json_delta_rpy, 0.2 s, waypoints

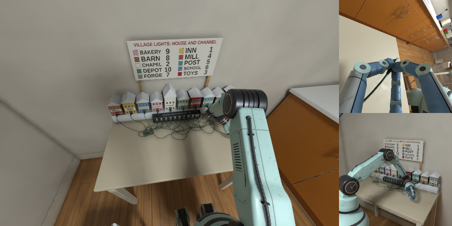R 366 -316 892, -63 -66 -42, -78 51 36, 2, tips 0 -12 145, 2 1 140, -11 7 146. Base. Camera 54 198 1503, 69 -10 -71, -14 -99 0

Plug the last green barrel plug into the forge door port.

{"arm": {"position": {"x": 12.8, "y": -4.7, "z": 8.3}, "rotation": {"roll": -5.3, "pitch": 3.5, "yaw": 13.9}, "grip": 0.03, "thumb": {"thumb_x": 0.0, "thumb_y": 19.0, "thumb_z": -11.0}, "index": {"index_x": -12.0, "index_y": -7.0, "index_z": -9.0}, "middle": {"middle_x": 21.0, "middle_y": -18.0, "middle_z": -17.0}}, "base": {"forward": 0.0, "left": -0.1, "turn_left": 0.0}}
